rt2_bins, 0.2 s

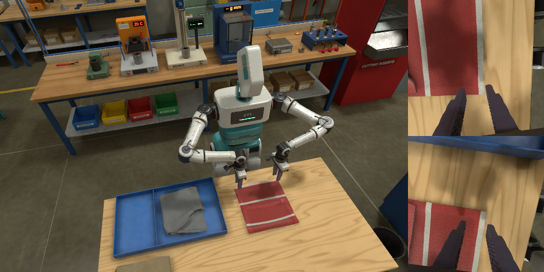R 377 -109 62, 4 1 -100, -100 0 -4, 37. L 378 143 63, 2 1 -100, -100 -10 -2, 36. Base. Camera 1221 -449 1386, -70 12 -70, 21 98 -4

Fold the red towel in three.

0 125 128 119 126 134 128 181 124 128 118 127 131 115 184 128 128 128
